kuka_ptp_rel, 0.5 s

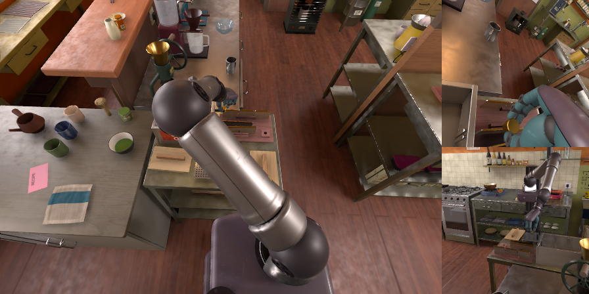R joints -49 58 -42 85 5 26 59, 643 146 168, 0 0 -100, 83 -55 0, 17, tips 15 30 124, 24 62 125, 6 63 125, -10 42 56, -22 42 51. Torso joints 838. Camera 12 156 851, 53 0 -85, 1 -100 0

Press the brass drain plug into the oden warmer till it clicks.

PTP_REL {A1 -3.00, A2 4.48, A3 3.19, A4 -13.58, A5 -1.04, A6 5.70, A7 -1.03}
GRIP(2.5)
